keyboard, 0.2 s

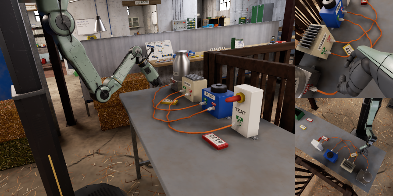R 54 350 1290, 39 66 64, 29 58 -77, 16, tips 22 32 129, 23 81 130, 8 52 90, -13 48 80. Base. Camera 482, -3 34 94, 100 9 0

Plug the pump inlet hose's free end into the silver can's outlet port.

> d8 s42 k4 e2 l3
